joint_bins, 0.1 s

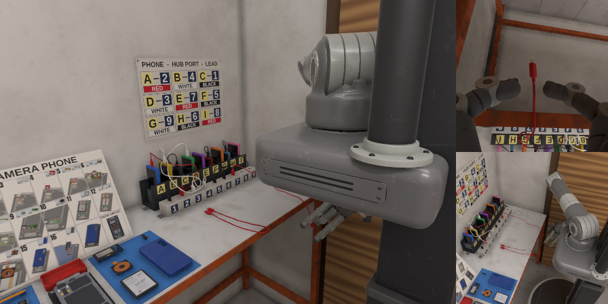R joints 52 84 -31 110 -41 -89 -62, 274 -367 727, 66 9 -74, -13 99 0, 26, tips 0 -26 158, 30 125 157, 0 24 160, -30 124 157. Torso joints 878. Base. Camera -153 535 1267, 68 -68 -27, -72 -70 -4

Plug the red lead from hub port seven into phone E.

125 129 126 126 126 129 127 44 128 128 128 128 128 128 128 128 128 128 128 128 128 128 128 128
